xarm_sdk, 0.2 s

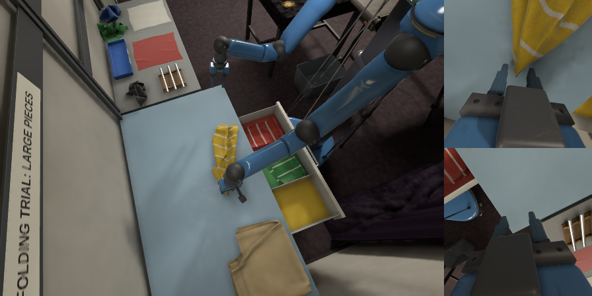R 590 -170 937, 16 11 -98, 98 -14 14, 45. L 659 375 845, 17 2 -99, -98 -13 -17, 42. Base. Camera 691 596 1826, -5 -41 -91, -98 20 -4
right.set_servo_cartesian([590.4, -169.6, 937.5, 171.9, -7.5, 82.7])
right.set_gripper_position(404)
left.set_servo_cartesian([659.1, 374.6, 844.6, -170.3, 0.0, -82.3])
left.set_gripper_position(380)
base.move(0.0, 0.0, 0.0)

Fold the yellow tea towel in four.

right.set_servo_cartesian([590.4, -169.7, 937.5, 171.9, -7.5, 82.7])
left.set_servo_cartesian([657.0, 361.0, 857.2, -170.6, 0.4, -85.3])
base.move(0.0, -0.1, 0.0)
